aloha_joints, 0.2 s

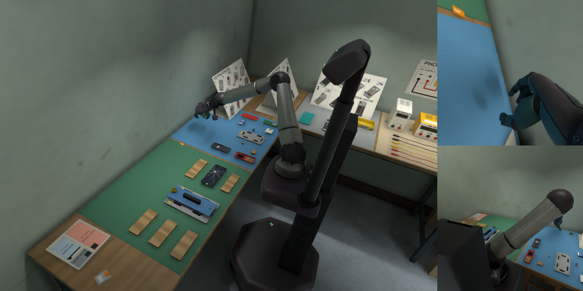R joints 55 52 44 85 -68 16 -9, 656 -286 72, 17 -47 -87, 94 35 0, 25, tips 15 19 124, 15 74 125, 7 44 74, -10 40 66, -21 39 59. Torso joints 611. Base. Camera 15 1042 1012, 29 -73 -62, -91 -40 5
[0.968, 0.909, 0.761, 1.476, -1.190, 0.272, -0.150, 0.26, 0.015, 0.019, 0.124, 0.015, 0.074, 0.125, 0.007, 0.044, 0.074, -0.010, 0.040, 0.066, -0.021, 0.039, 0.059, 0.611, 0.000, 0.000, 0.000]

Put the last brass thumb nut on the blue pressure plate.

[1.175, 1.198, 1.104, 1.282, -1.090, 0.428, -0.786, 0.26, 0.015, 0.020, 0.124, 0.015, 0.075, 0.125, 0.006, 0.043, 0.074, -0.010, 0.040, 0.066, -0.021, 0.040, 0.059, 0.611, 0.000, 0.000, 0.000]
